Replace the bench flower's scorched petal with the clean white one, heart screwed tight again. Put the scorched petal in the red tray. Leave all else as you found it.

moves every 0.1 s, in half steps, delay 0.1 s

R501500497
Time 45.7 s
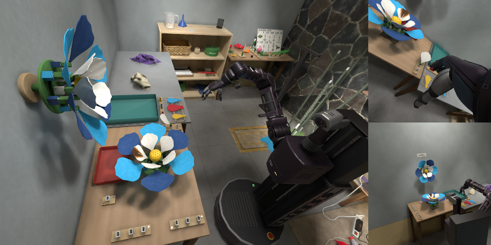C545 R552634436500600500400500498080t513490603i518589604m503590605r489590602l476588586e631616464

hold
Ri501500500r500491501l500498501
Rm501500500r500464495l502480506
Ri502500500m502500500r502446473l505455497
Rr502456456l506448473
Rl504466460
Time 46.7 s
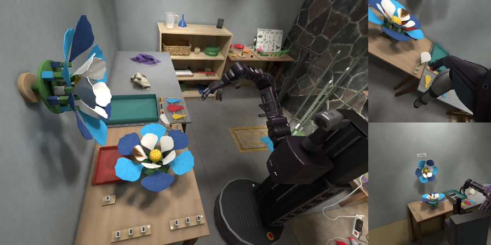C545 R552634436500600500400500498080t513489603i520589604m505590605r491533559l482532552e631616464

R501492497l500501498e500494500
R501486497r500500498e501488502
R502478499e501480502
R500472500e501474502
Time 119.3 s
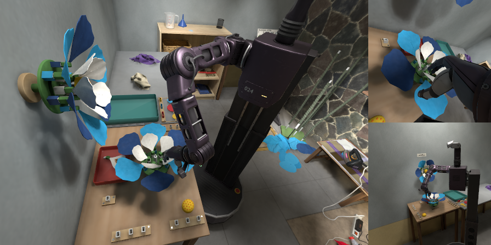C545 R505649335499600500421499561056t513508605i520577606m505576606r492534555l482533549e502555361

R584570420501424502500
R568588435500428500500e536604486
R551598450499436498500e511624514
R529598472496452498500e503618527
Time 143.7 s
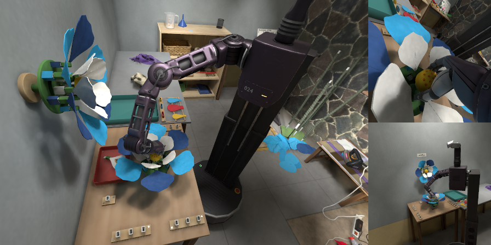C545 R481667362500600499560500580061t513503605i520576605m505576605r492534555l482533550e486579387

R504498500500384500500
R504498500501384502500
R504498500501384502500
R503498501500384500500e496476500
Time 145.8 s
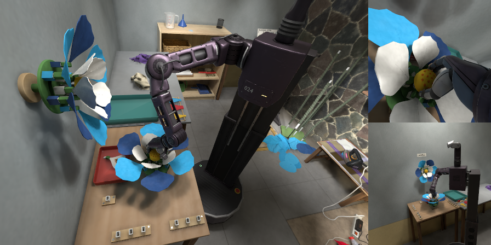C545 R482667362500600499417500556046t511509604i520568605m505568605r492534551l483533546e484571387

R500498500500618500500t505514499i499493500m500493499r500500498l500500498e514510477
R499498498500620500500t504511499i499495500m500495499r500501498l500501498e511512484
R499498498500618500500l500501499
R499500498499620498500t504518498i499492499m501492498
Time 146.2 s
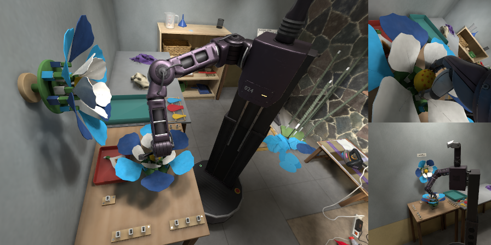C545 R482667362500600500482500598048t511508604i520569606m504569605r492534549l482533544e487575383

R498500501500620500500t505527495i499486498m501486497r500501500l500501500e496524524
R498498501498618501500t506539489i499479496m500480494
R498498501498618501500t507540488m500480494r500501499
R498498501500620500500t507537489i498480496
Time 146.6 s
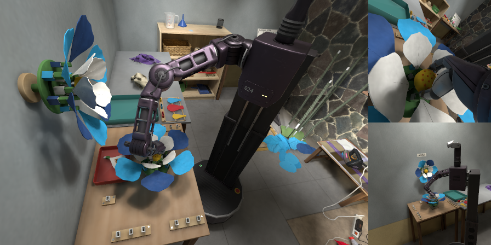C545 R482668362500600500558500581047t511509604i520569605m505569605r492535548l482534544e486580387

R498500504500618500500t506534491i497481497m500482495l500501499
R498500504500620500500t506529493i497484497m500485496
R499498506500618500500t505523496i498487498m500488497
R500500504500618500500t504517498i499490499m501491498r500501499
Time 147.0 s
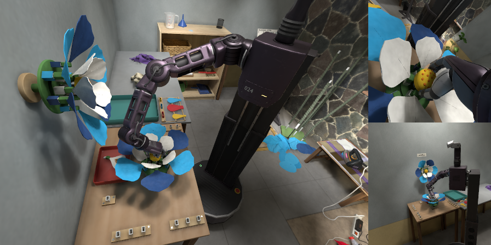C545 R482668362500600500599500514046t512510605i520569605m504569605r492536547l482535543e482581400

R500500504500620500500t503513499i499491500m501492499
R502498506500618500500t503512499i499492500m501493499
R502500506500618500500t503515498i499490499m500491498r499500500
R503500505500618500500t503524496i499485498m500486497r499500501
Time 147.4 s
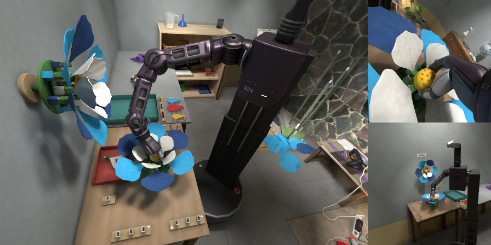C545 R481668362500600500579500438048t513509605i520570606m505570605r492536546l482535543e479578418

R504500502500618500500t504536490i498478496m500480494l500499501
R506498501497618499500t505540487i498477495m500478493e491452489
R504498500497620499500t505539488m500479494e494470483
R504498502500620500500t505538489i498480496m500482495e501506502
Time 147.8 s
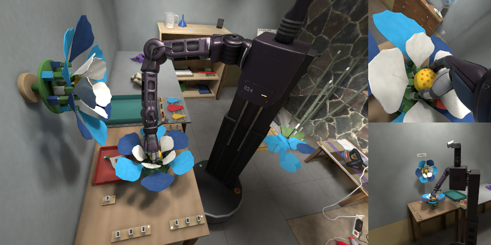C545 R481668362500600499511499401046t513509605i520568605m504568605r491536547l481535543e478571424

R506498501503618501500t504534491i498483497m500485496r500500499l500501499e509544518
R506500501503618501500t504528494i498487498m501488497e514564515
R504500502502618499500t503521497i498490499m501491498
R506500501502618499500t503515498i498493499m501494498
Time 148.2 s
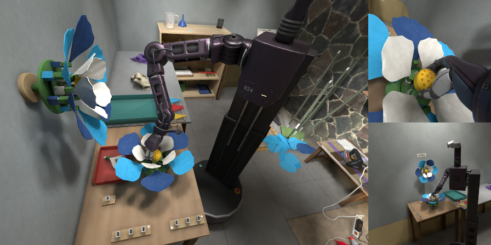C545 R481668362500600499435500424046t512509605i520568605m504568605r491536547l481535543e479577425

R504500500500614500500t502511499i499494500m500495499e509538437
R506500498500608500500e505510411
R504500500500594500500t506517498i498490499m500490498r500500501l501499501e502476392
R503498498503570501500t510527495i497484498m500485497e504466400
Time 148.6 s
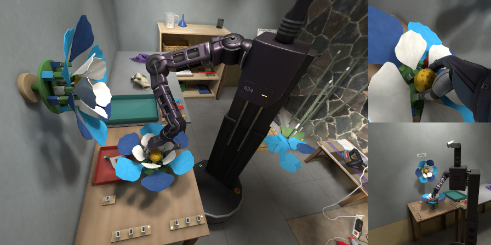C545 R482668363501600499400501490048t508509604i521570605m505569605r491536547l481536542e481584414

R502498499503548501500t513539488i497477495m499479494e504470433
R502498499501526502500i497478496
Rt518536490i496480496m499481495r500500499
Rt521532492i496483497m499483496
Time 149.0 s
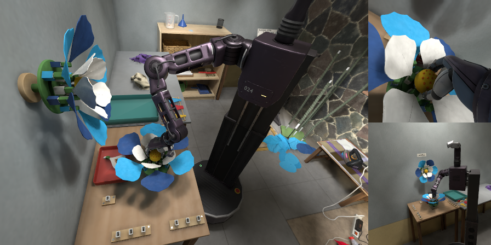C545 R482668362500600499403500524045t503511603i522568605m506569605r491536548l482535543e481578400

Rt522526495i495486498m498487497l500501499
Rt519518498i495490499m498490498
R503498501t516513499i496492499m498492498
R503496501t514509500i497494499m498494499
Rt513508500i497495499m499495499
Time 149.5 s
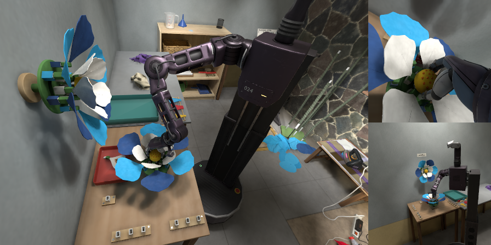C545 R482668362500600500403500524047t504509604i522569605m505569605r491536547l481536542e481578400

Rt514512500i497493499m499493499r500500501l501499501
Rt517521498i497488499m500490498
Rt516533493i498482498m500484496
Rt515540488i498478496m499481494
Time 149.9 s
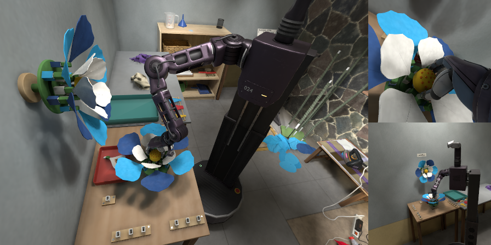C545 R482668363500600500403500525047t507509604i520569605m505568605r491536548l482535543e481578400

Rt513534491i498481497m499484496
Rt506514499i499492500m500494499
R502496492t500498500i500501500m501503500
Rt500496500i500503500m501505500
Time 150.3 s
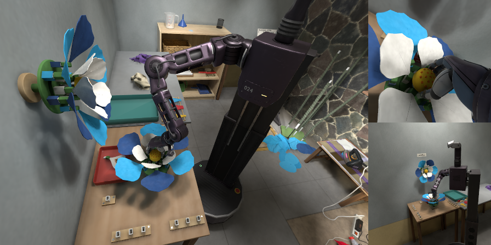C545 R482668363500600500403500526047t507509604i520570606m503568605r491536548l482535543e481578400

Rt500495500i500504500m501506500
Rt503494500i500506500m502506500r500500501l500499502
Rt504496500r500497503l501498503
Rt504498500i500502500r500498504l500499504
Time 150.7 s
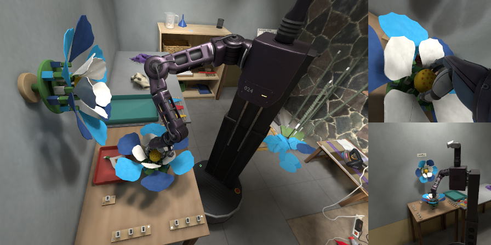C545 R482668362500600500403500526060t509503604i520576606m505575605r491535549l482533545e481578399

Rt503500500i500499500r500499502
R501496502r500500502l500499502
R503494501r500500502l500500501
R503482501500496500500t501500500l500500501e496482500
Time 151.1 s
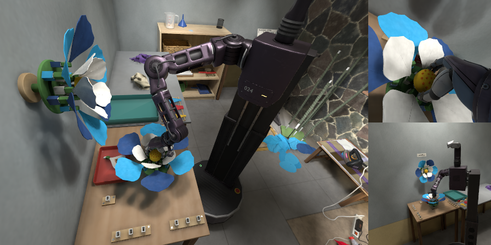C545 R482667363500600500404500526060t512503604i520576606m505576605r492534552l482532548e481578400

R503466501500490500500r500500502l501500501e492466503
R502444499500480500500r500500502l501500501e487448513
R503424501500474500500t500497500i500503500m500503500l501500502e484436527
R503408501500470500500l500500501e486426533
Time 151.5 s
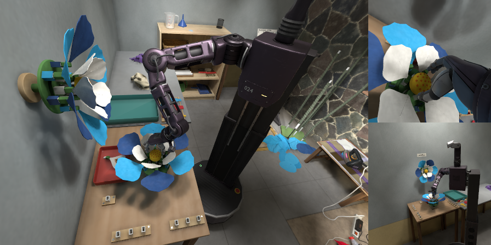C545 R482657362500600499401500515061t512503604i520576606m505576605r492534555l482533549e479569402

R503402501500470500500t500497500i500503500m500503500r500500501e487426539
R503410501500474500500t501488499i500511499m500512500e494434539
R503426501503482501500e495446537
R502452499503490501500e498466523
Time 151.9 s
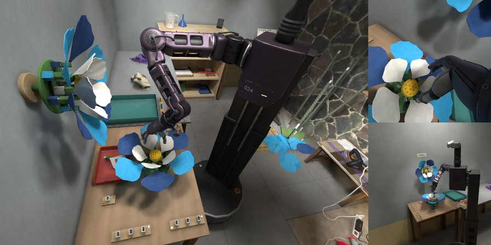C545 R482641363500600499400500498078t513494604i520585605m506584605r492534555l482532550e477558408

R502480499500496500500e501488509
hold
hold
hold
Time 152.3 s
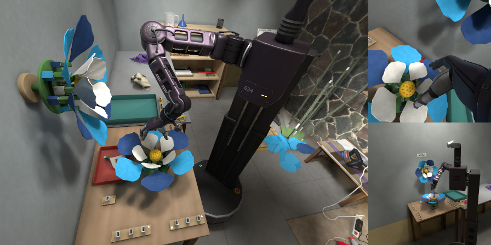C545 R482637363500600500400500495080t513489603i520589604m506590605r492534555l482532550e477554411

hold
hold
hold
hold
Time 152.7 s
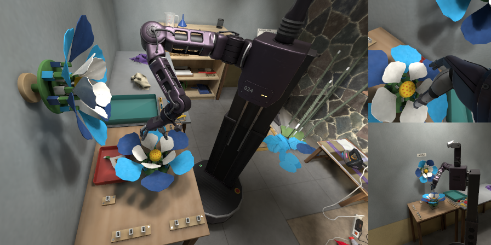C545 R482637363500600500400500495080t513489603i520589604m506590605r492534555l482532550e477554411

hold
hold
hold
hold
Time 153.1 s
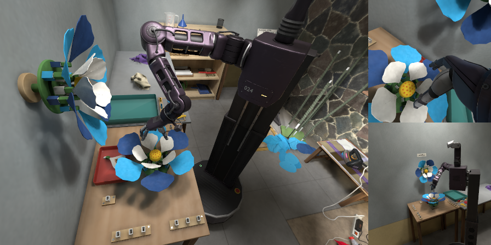C545 R482637363500600500400500495080t513489603i520589604m506590605r492534555l482532550e477554411

done
